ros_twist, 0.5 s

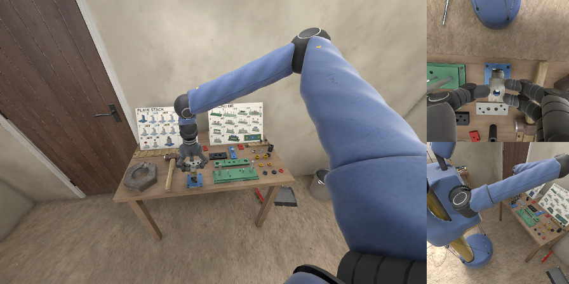R 659 -40 920, 0 2 -100, 13 99 2, 23, tips 0 -25 159, 15 20 160, -15 20 161. Base. Head -14 38. Camera 141 -25 1499, 76 -19 -62, -24 -97 0

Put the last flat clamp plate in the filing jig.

twist: {linear: {x: 0.001, y: 0.002, z: -0.049}, angular: {x: 0.00, y: 0.00, z: 0.00}}
gripper: {position: 0.008}
thumb: {thumb_x: 0.000, thumb_y: 0.000, thumb_z: 0.000}
index: {index_x: 0.000, index_y: 0.000, index_z: 0.000}
middle: {middle_x: 0.000, middle_y: 0.000, middle_z: 0.000}
cmd_vel: {linear: {x: 0.000, y: 0.000}, angular: {z: 0.000}}
head: {pan: 0.00, tilt: 0.00}
